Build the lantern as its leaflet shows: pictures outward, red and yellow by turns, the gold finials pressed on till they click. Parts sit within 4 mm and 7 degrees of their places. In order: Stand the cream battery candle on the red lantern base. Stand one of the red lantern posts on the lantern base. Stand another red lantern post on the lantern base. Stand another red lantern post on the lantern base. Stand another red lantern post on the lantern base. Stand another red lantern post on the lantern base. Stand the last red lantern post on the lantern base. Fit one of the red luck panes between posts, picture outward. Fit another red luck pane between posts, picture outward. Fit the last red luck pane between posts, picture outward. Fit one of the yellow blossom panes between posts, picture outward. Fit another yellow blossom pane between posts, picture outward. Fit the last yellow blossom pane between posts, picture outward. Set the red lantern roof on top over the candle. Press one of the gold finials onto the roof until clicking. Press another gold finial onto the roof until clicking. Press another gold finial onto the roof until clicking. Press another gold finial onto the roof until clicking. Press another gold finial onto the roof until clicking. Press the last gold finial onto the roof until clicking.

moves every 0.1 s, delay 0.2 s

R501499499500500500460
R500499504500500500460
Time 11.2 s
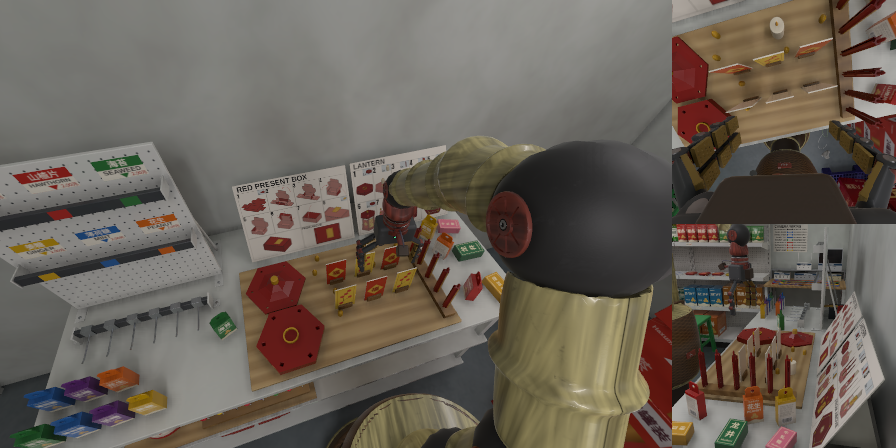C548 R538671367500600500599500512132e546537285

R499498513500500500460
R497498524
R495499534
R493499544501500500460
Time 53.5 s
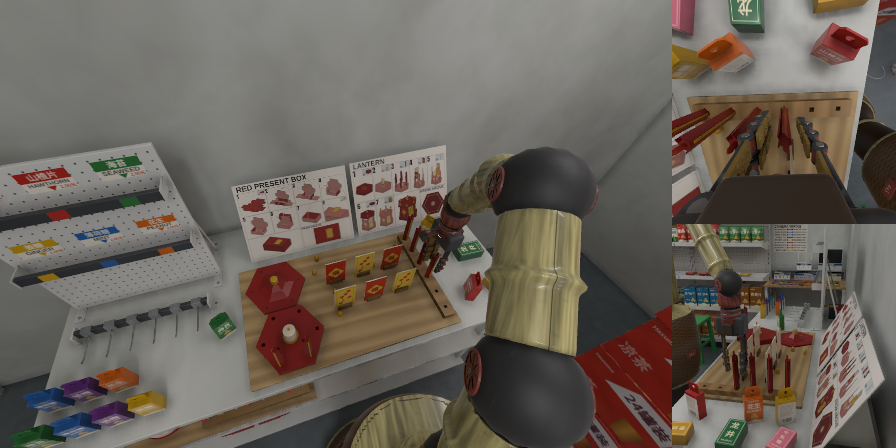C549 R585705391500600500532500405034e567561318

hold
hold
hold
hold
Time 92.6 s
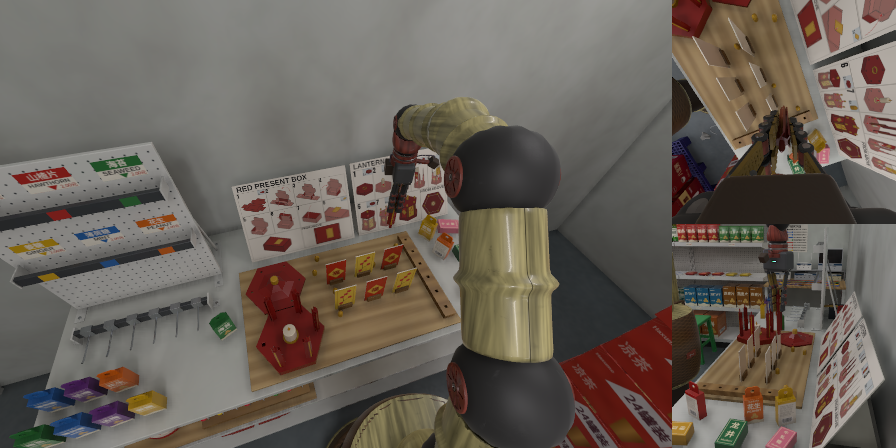C549 R542658409501600501509499600014e546548309

R453498459499516501500
R453498459499517501500
R453499460499517501500
R453499460500517501500
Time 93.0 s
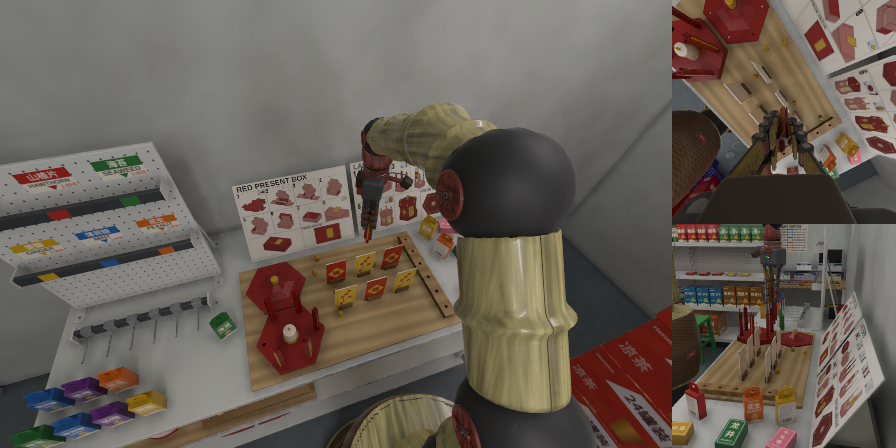C549 R522658391501600501533499595014e540542296

R453499459500517501500
R454499459499517501500
R454499460499516501500
R453499460499516501500
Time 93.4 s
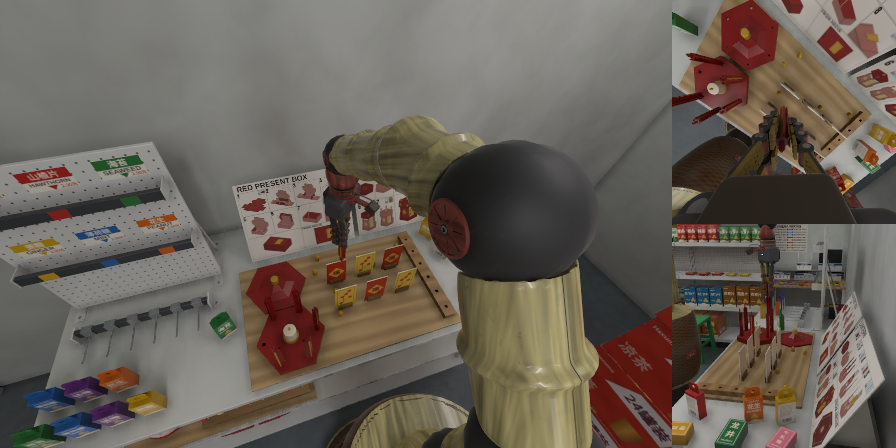C549 R502658374501600501556498583014e535539286

R453498460499516501500
R453499460499515502500
R453501459499515502500
R454507460499515501500
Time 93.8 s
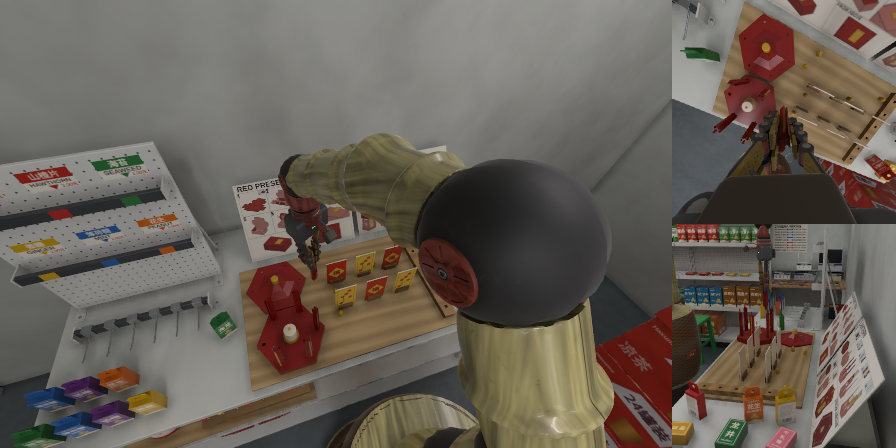C548 R482658358501600501574499567014e531538279

R455513461499514501500
R458523464499512501500
R462532467500512501500
R470542474500511502500
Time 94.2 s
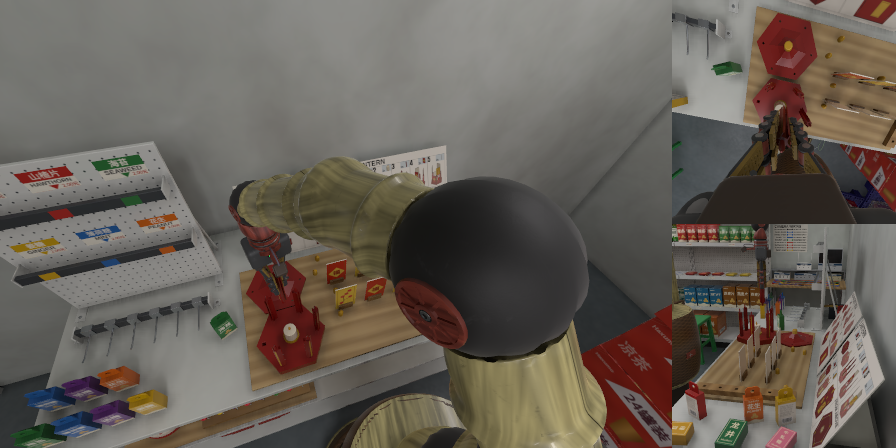C548 R462662341501600500587499550014e523539277

R478548480500509502500
R487547487500508502500
R493542492500506501500
R498534496500504501500
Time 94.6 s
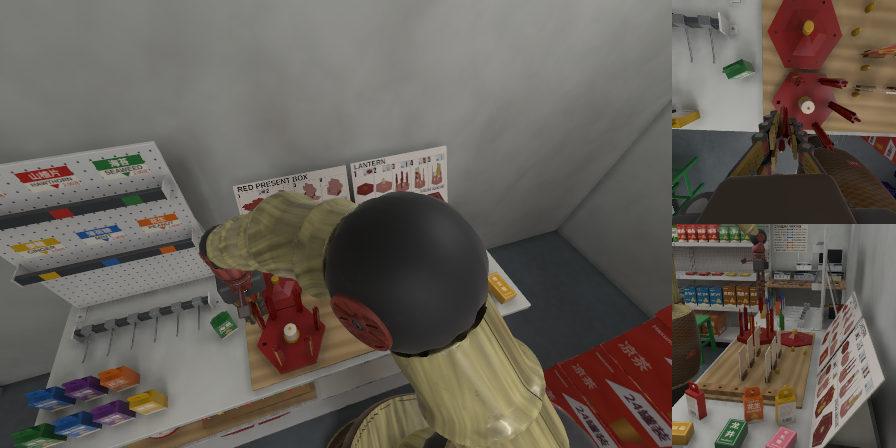C548 R450681331501600500593499536014e513546281

R500526498500502501500
R501515499
R501508499
R501502499
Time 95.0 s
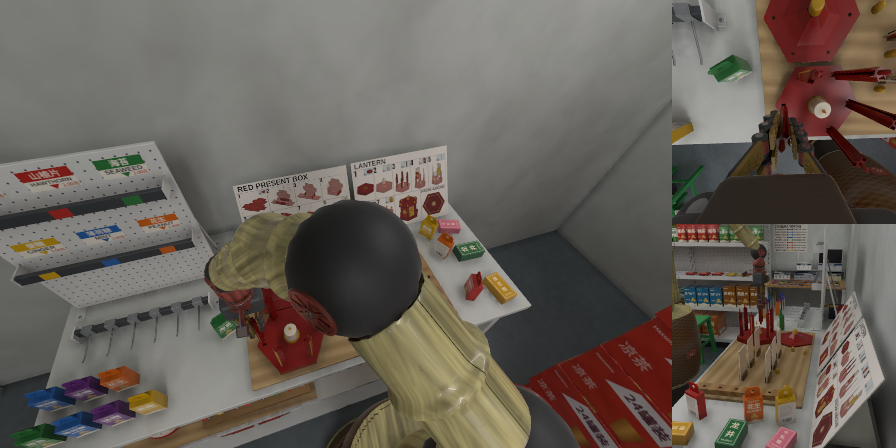C548 R449695329501600500595500531014e507551285

hold
hold
hold
hold
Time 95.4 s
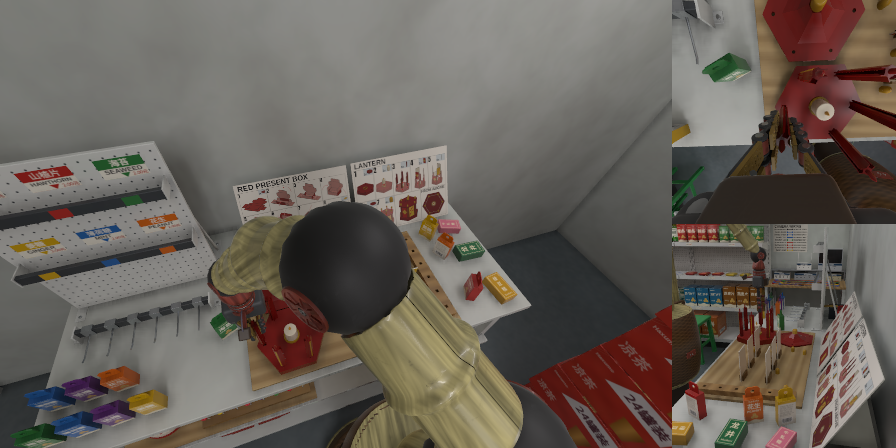C548 R449697330500600500595500532014e507551285

hold
R502498500
hold
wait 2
R501500499
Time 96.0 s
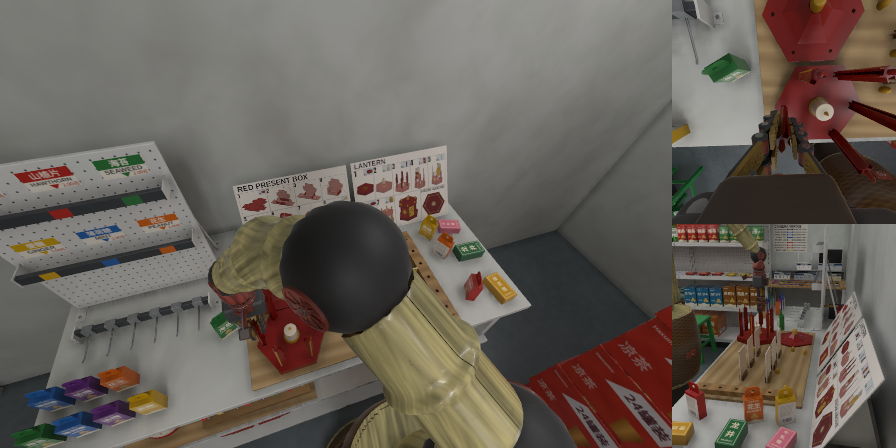C548 R449697330500600500595500532014e507551285

R502502499
R502504500
R501504500
R501504499
R501504499
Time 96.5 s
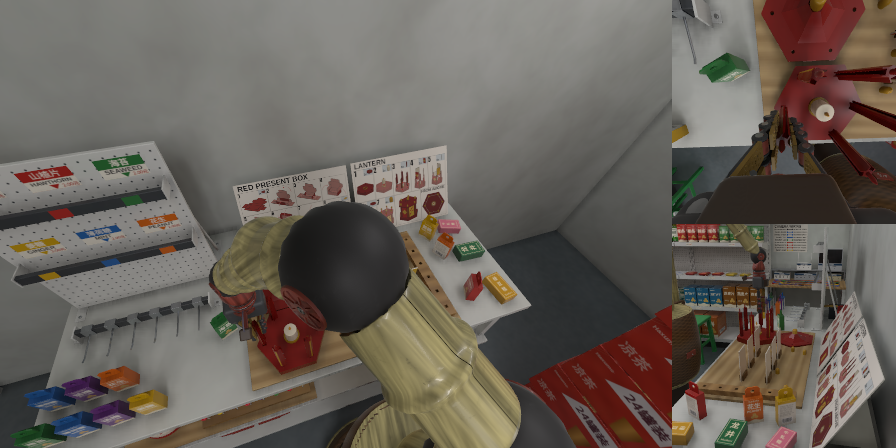C548 R449698330500600500595500532014e506552286

R501504499
R501504499
R501504499
R501504499
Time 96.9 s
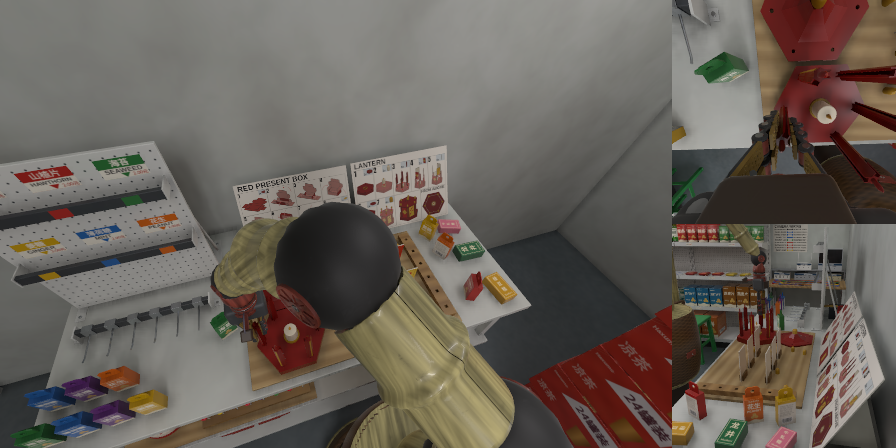C548 R449701330500600500595500532014e505554287

R501503499
R501502499
hold
hold
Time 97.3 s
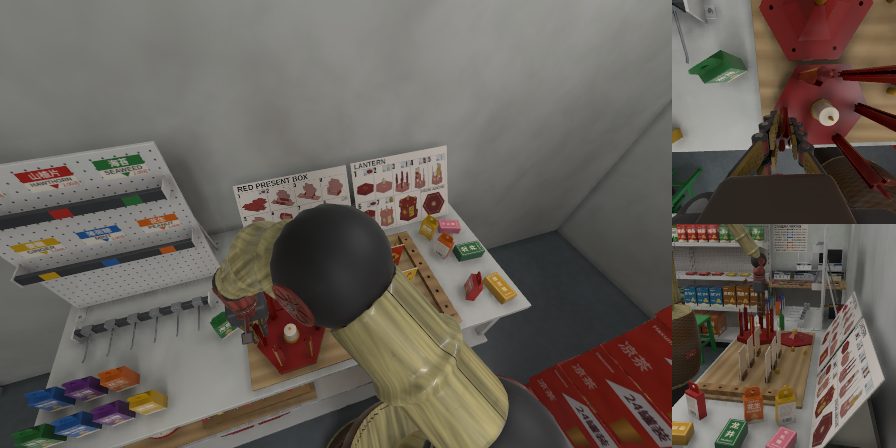C548 R449703330500600500595500532014e504554288

R501498499
hold
hold
hold
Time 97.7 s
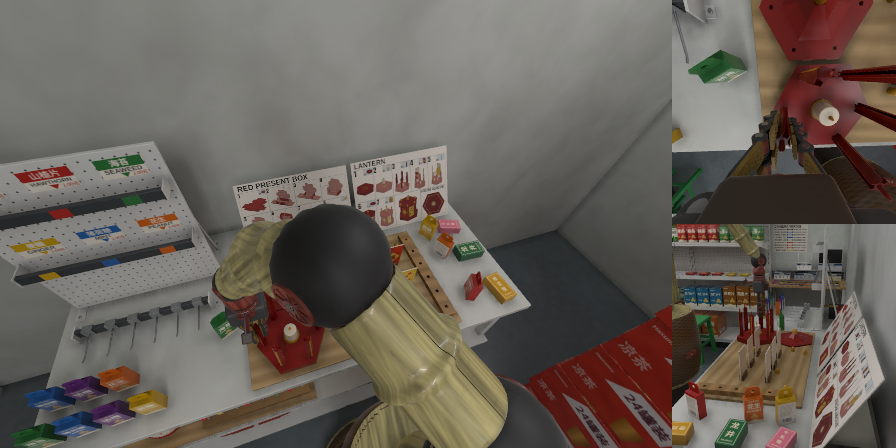C548 R449703330500600500595500532014e504554288

R501499499500500500520
hold
hold
hold
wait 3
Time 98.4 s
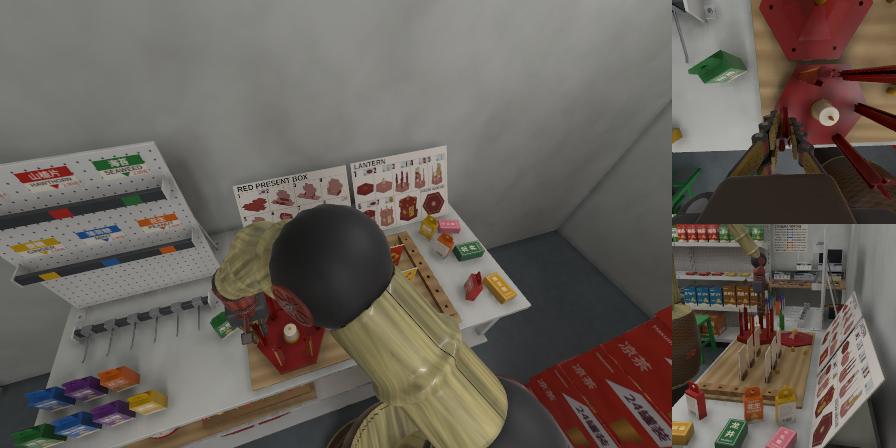C548 R449703330501600500595499532014e504555288

hold
hold
hold
hold
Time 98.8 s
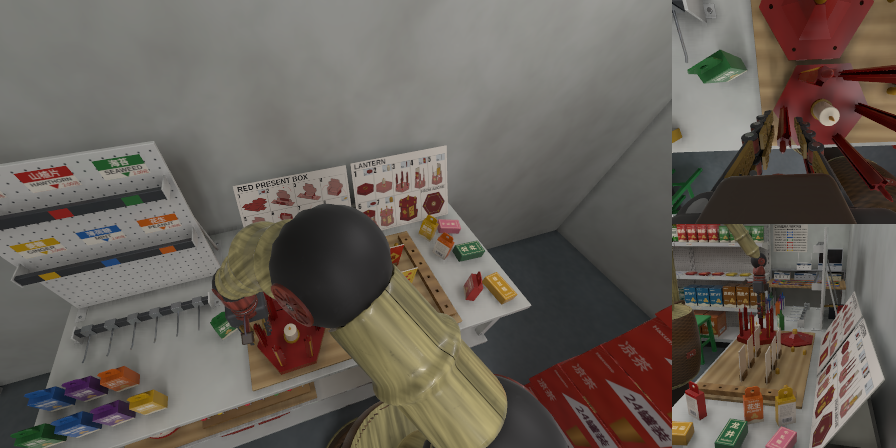C548 R449703330501600500595500532034e504555288

hold
R501490499
R501480499
R501468499
R503459499500501500500
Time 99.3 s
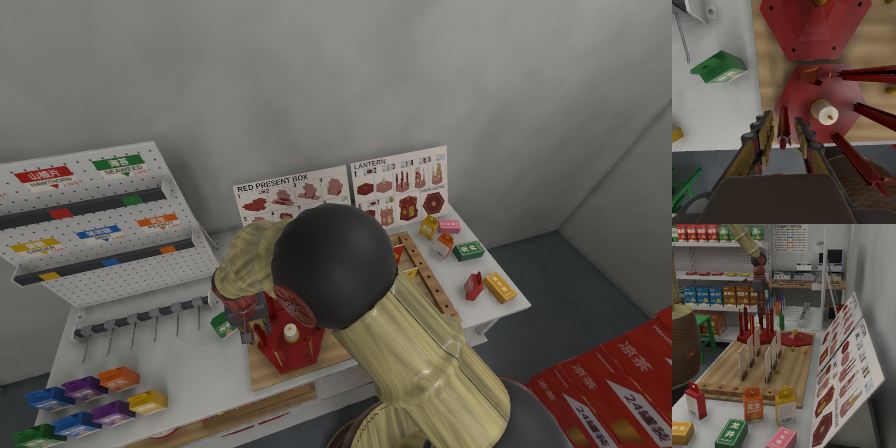C548 R449699330500600500595500532034e506553286

R506450503500502500500
R512449507500504500497
R527463518500508500500
R542481528499512499500
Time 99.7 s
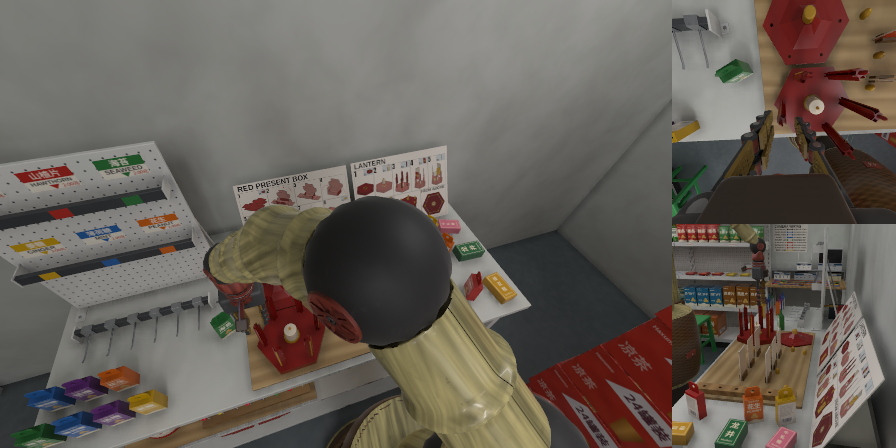C548 R451680332500600501596500528034e515544280

R549494534499516499500
R550498535500518500500
R551499534501520499500
R551498533501521499500
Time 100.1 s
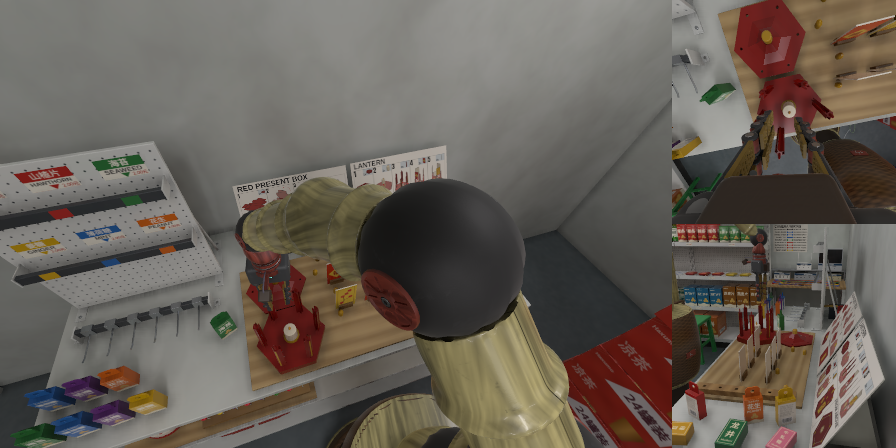C548 R470676345499600499600501507031e524542282

R551499533501522499500
R551499534500524499500
R551499534500524499500
R552500534501524499500
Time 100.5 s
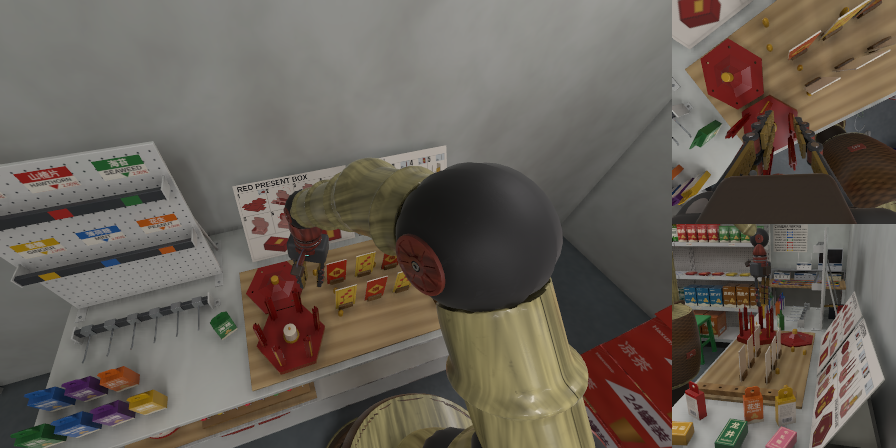C548 R491675360499600499596501474031e531542287

R552499534501525498500
R551499533501525498500
R551500534501524499500
R551501534500524499500
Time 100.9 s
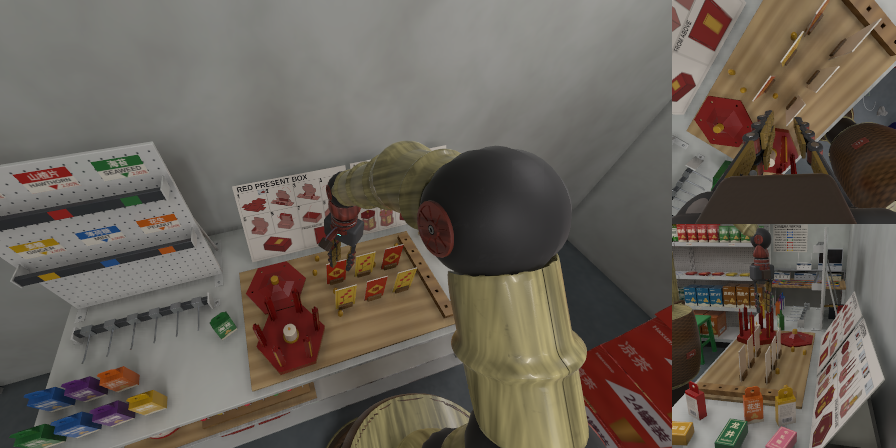C549 R512675375499600500581500441031e537544294

R552502534500523499500
R551505534501521499500
R550510533501520499500
R548517531501518499500
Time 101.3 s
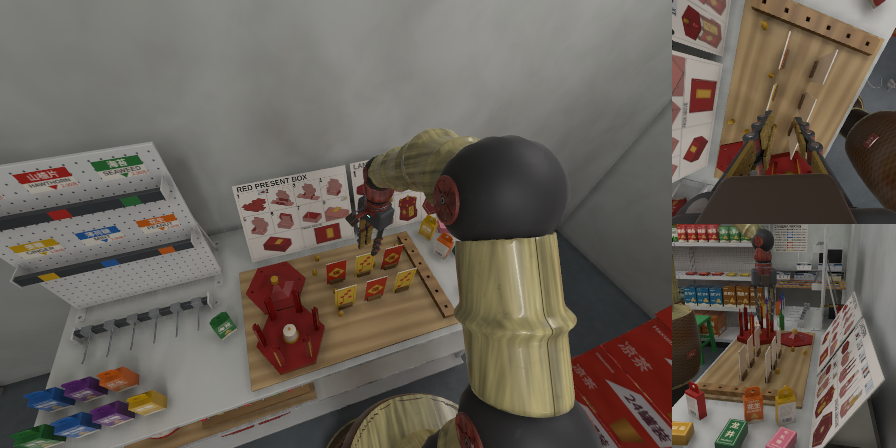C549 R533677390499600499557500418031e544548304

R542528527501516499500
R533538521501513499500
R519542512501509499500
R508540504501505499500
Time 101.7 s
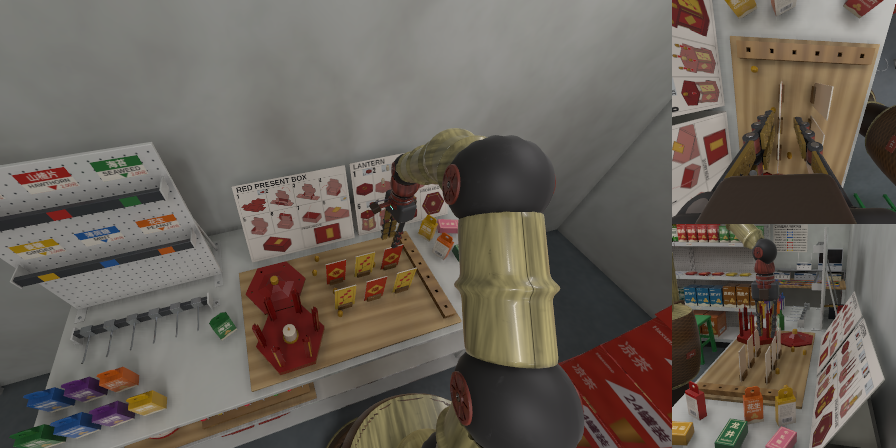C549 R550688402499600499535499406031e550557317

R502532499
R500524498
R500516499
R501509499
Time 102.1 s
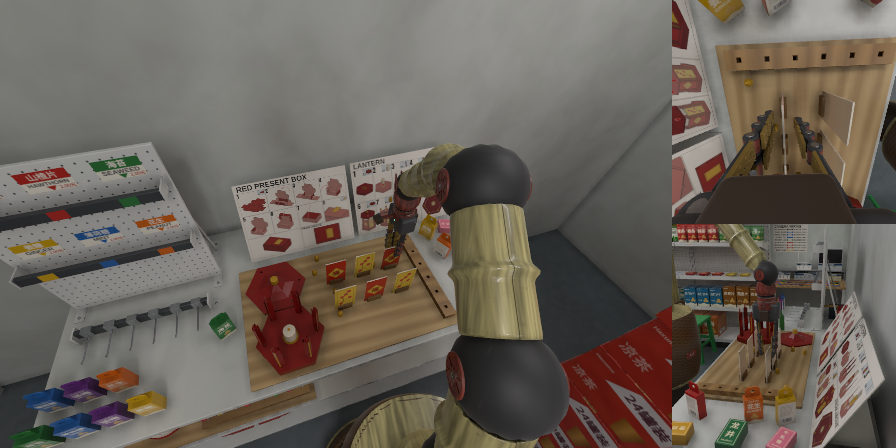C549 R552703403500600499531499405031e551564324

hold
hold
R500499499
R500499499
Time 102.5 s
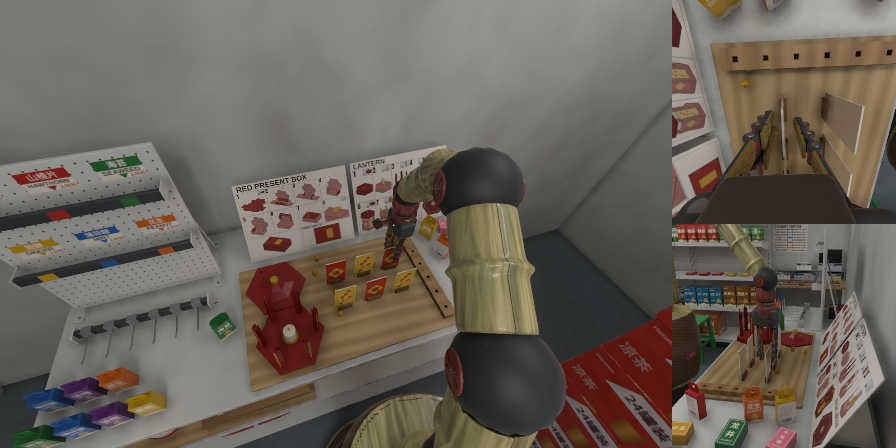C549 R552706403500600500531500405031e551565325

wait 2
R501499500
R501500500500500500469
R501500500
hold
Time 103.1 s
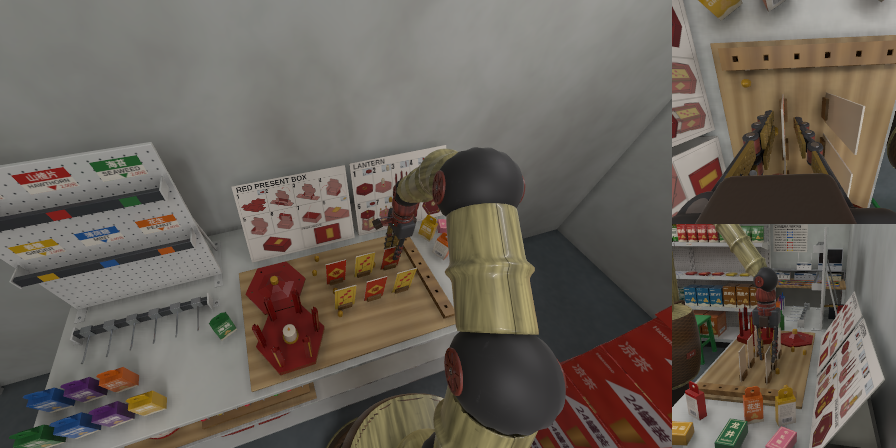C549 R553706403500600500531500405031e551566325

hold
hold
hold
hold
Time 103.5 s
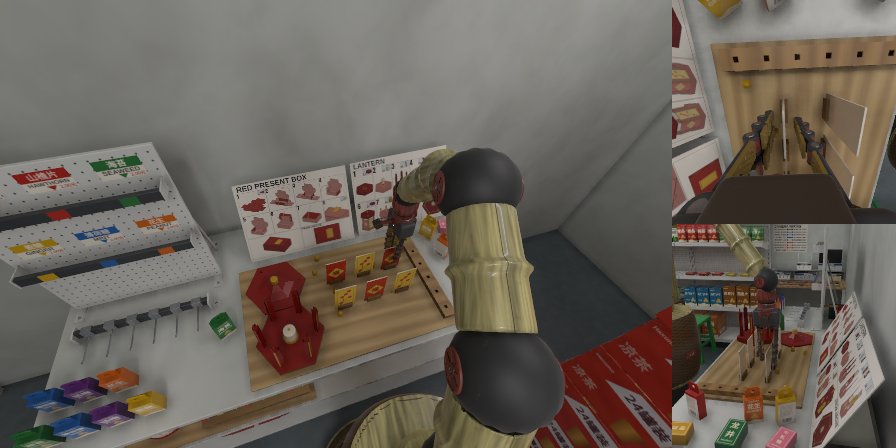C549 R553706403500600500531500405028e551566325

hold
hold
hold
hold
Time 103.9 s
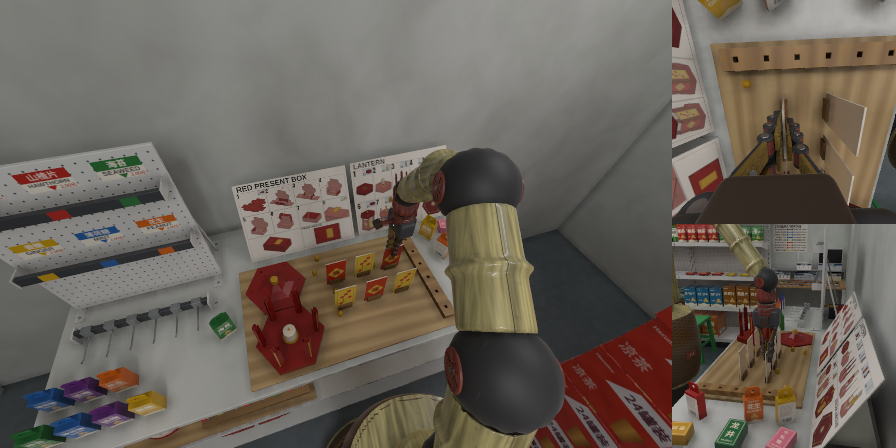C549 R553706403500600500531500405002e551566325

hold
hold
hold
R500489499
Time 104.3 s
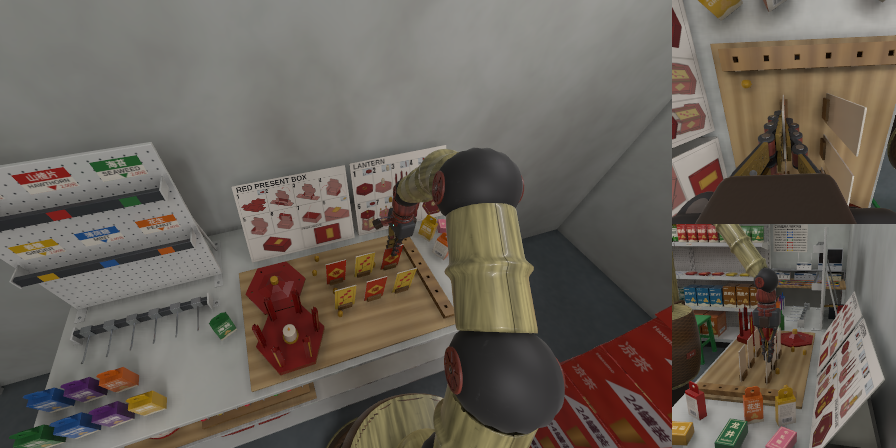C549 R553706403500600500531500405002e551566325

R500479499
R500465499500496500500
R499455498500491499500
R496446495499484499500
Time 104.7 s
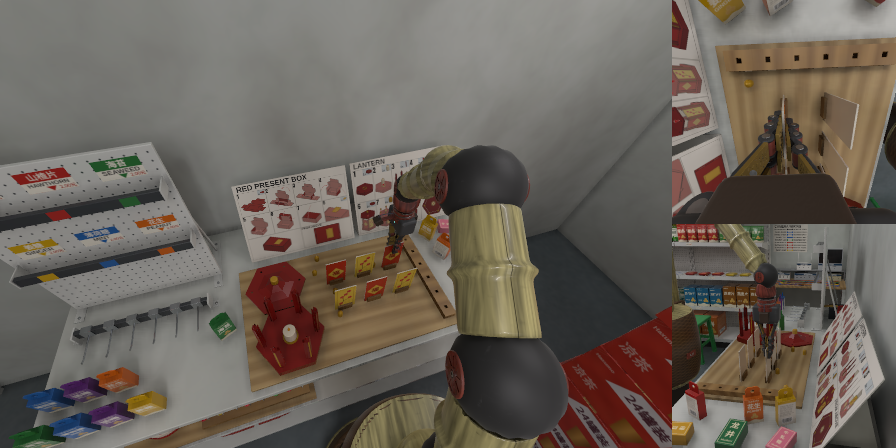C549 R553698403500600500533500406002e551562321

R491442492498479499500
R485442489498474499500
R479445485498471499500
R472451479497468499500
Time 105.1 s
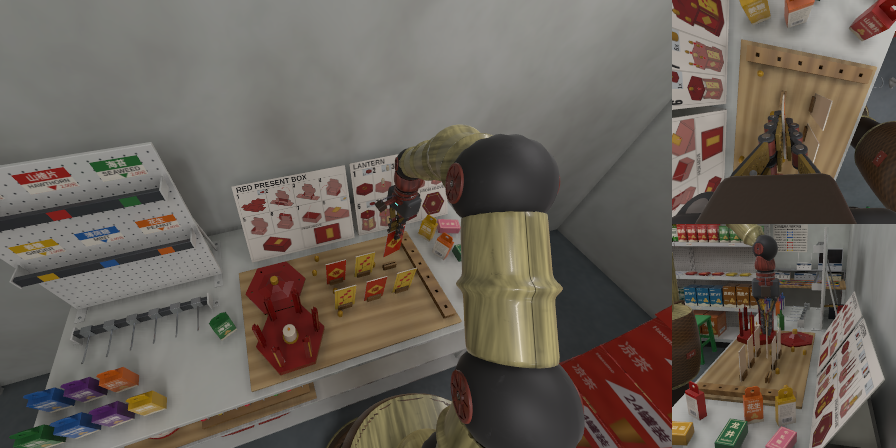C549 R549675400502600500560499420002e549551310

R465458475497466499500
R460469471496465500500
R457479469496464500500
R455487468496464500500
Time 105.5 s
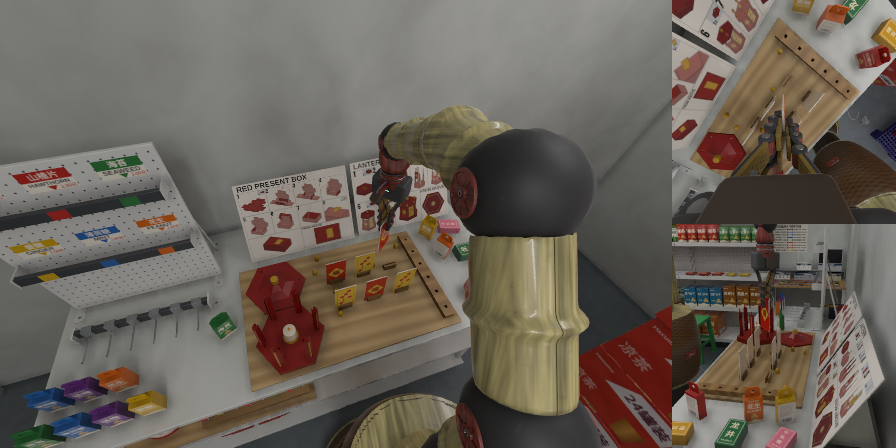C549 R535657391504600498591495458002e544543298

R454493467496465501500
R454497466496465501500
R453498465496465501500
R452499464496466501500
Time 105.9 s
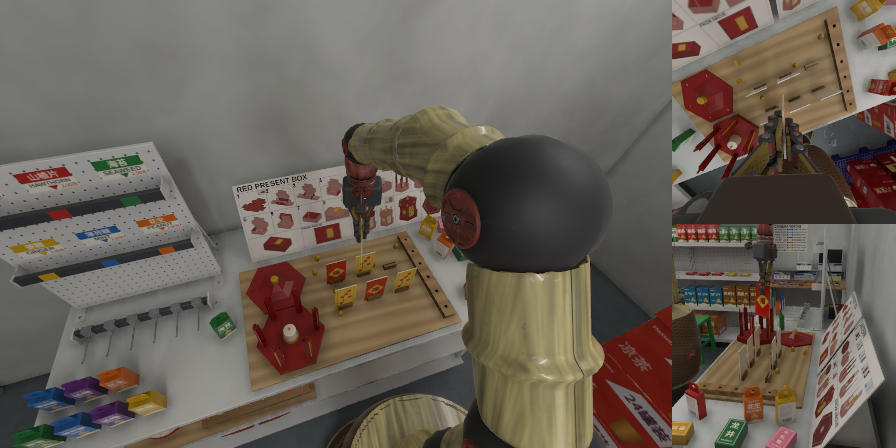C549 R515654377507600496599494510002e538539289

R451499464496468502500
R452502464495471502500
R454503465496474501500
R460507470497479501500
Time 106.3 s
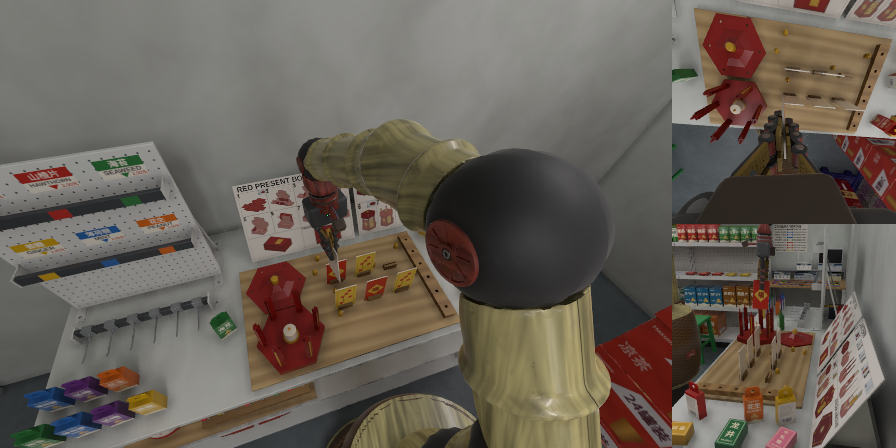C548 R494654362508599494584496554002e533538283

R468510475497485502500
R480515483497490502500
R490517491499494501500
R497514496
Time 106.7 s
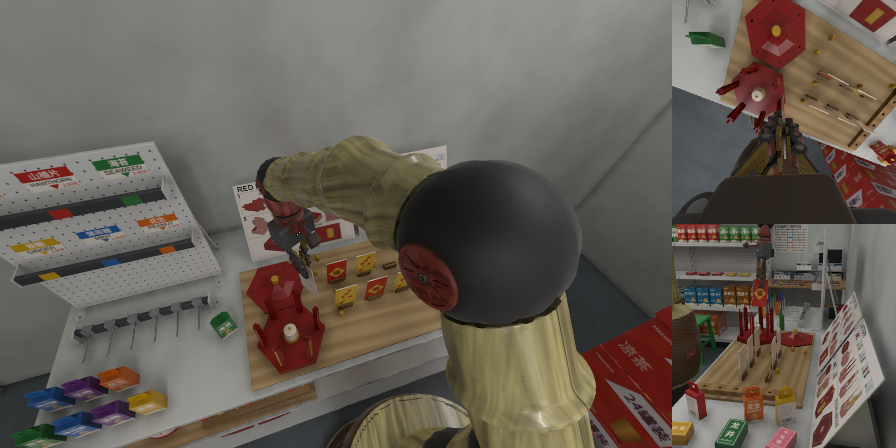C548 R480658352509599492568499573002e528539282

R500507498
R501502498
hold
hold
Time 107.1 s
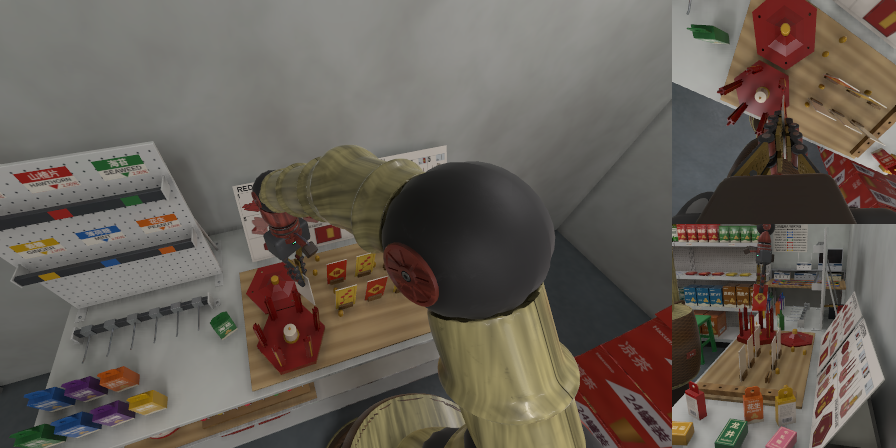C548 R479663351509599492567500574002e527540283

hold
R501500500
R500502500
R500503500
R500503500
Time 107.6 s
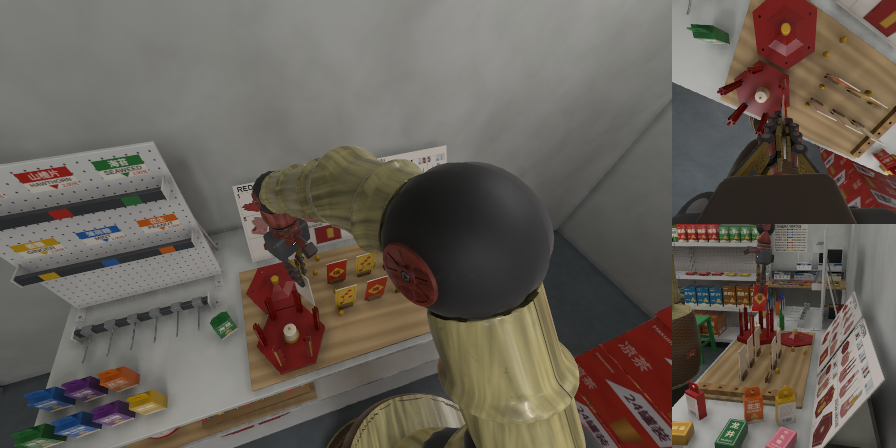C548 R479664351509599492567500574002e526540284

R500504500
R500504500
R500503500
R500503500
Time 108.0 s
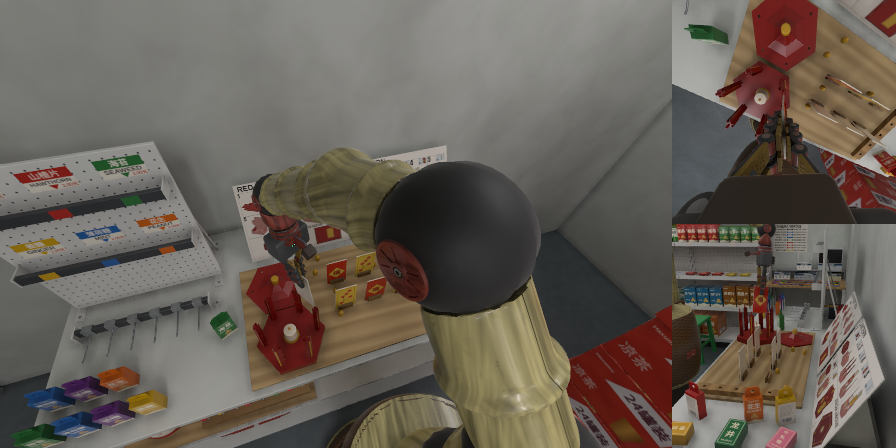C548 R478666351509599492567500574002e525541285

R500504500
R500504500
R501503499500500501500
R503502497501500502500
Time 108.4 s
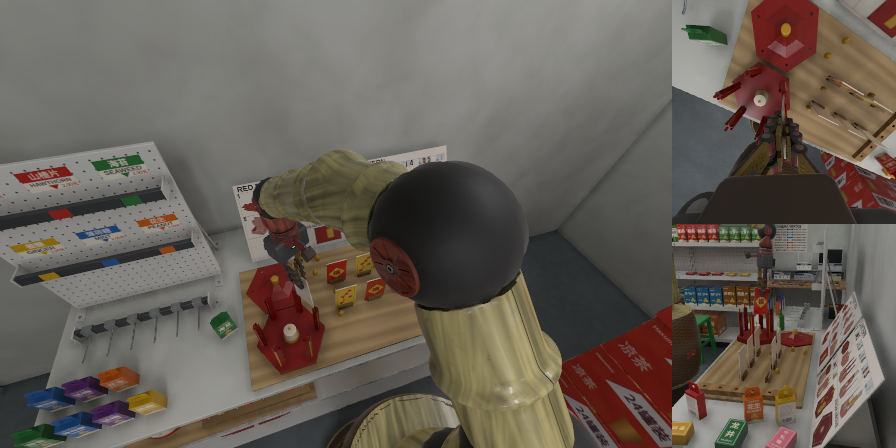C548 R478668352509599492567499574002e524542286

R504502496503500503500
R505501496503500503500
R505501496503500503500
R504502496503500503500
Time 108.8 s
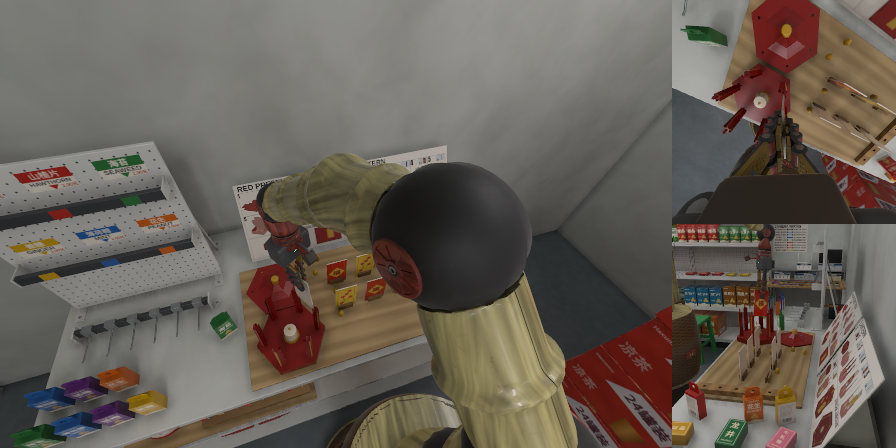C548 R479670351506600495567500574002e526541284

R504502496503500503500
R504501497503500503500
R504500497
R503499498501500501500
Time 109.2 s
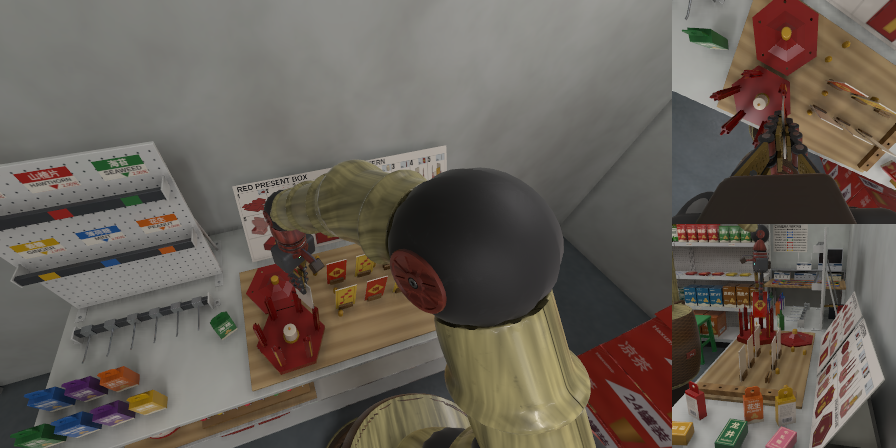C548 R480672350502600499567500574002e529540281

R501499499500500501500
hold
hold
R501503499
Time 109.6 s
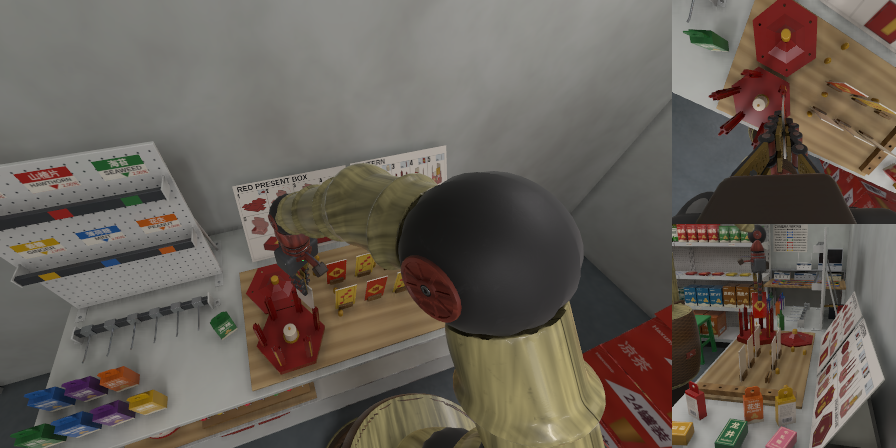C548 R480672350500600500567500574002e529540281

R501512499
R501523499
R501532499
R501536498
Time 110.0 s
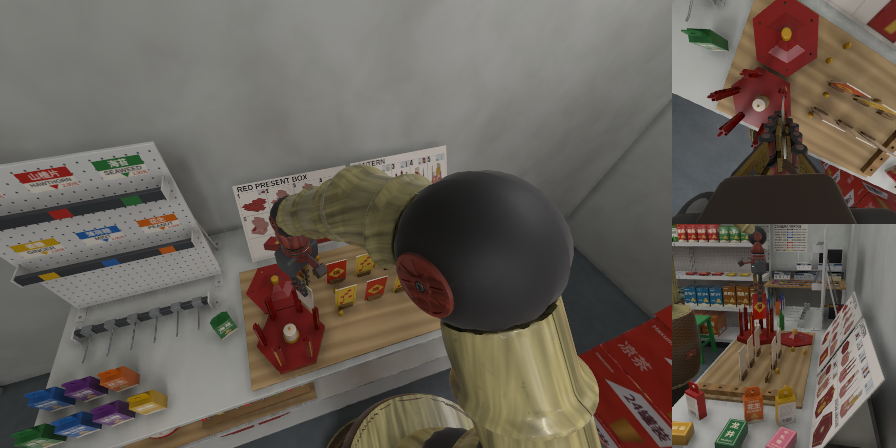C548 R480676350500600500567500574002e527542284

R501537498
R502532498
R502526498
R502517499
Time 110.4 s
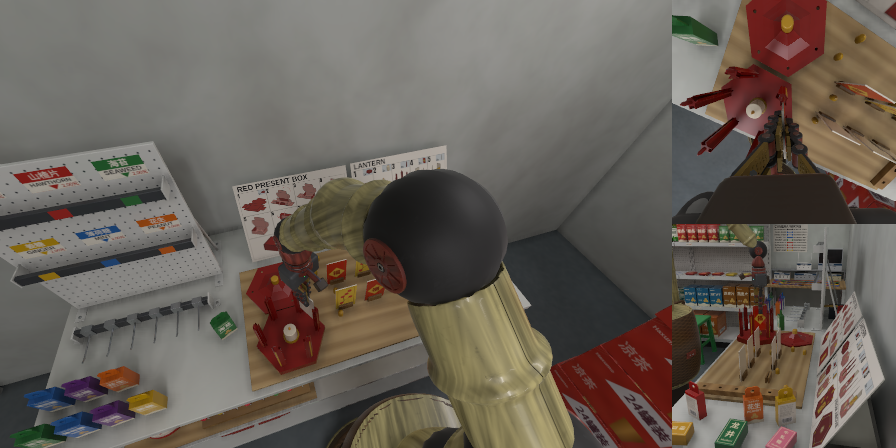C548 R480693349500600499567500574002e522548291

R501509499
R501502499
hold
hold
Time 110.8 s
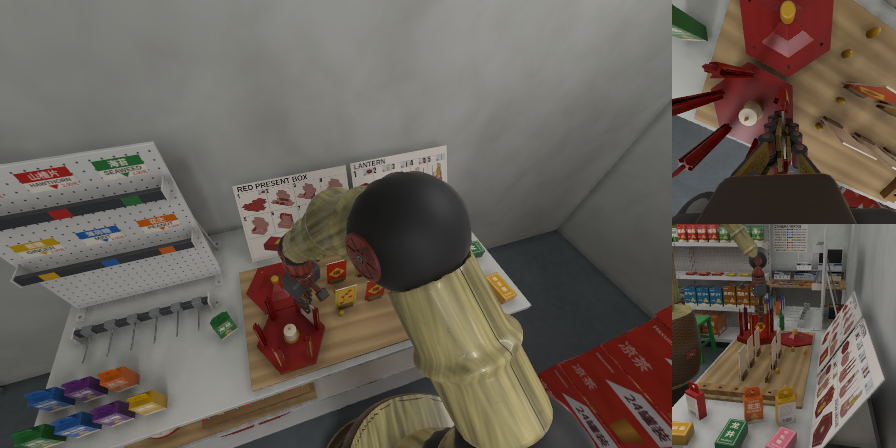C548 R480700349500600500567500574002e520550294

R501499499500500500516
hold
hold
hold
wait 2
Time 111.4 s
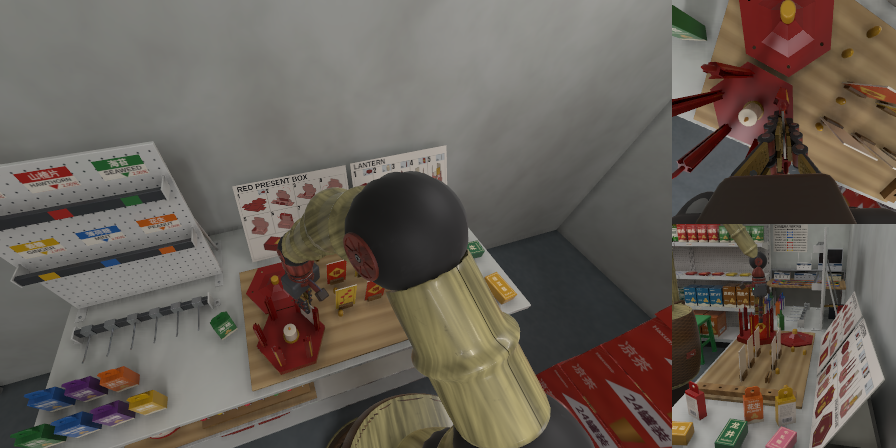C548 R480700349500600500567500574009e520551294

hold
hold
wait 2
R501490499
R501481499
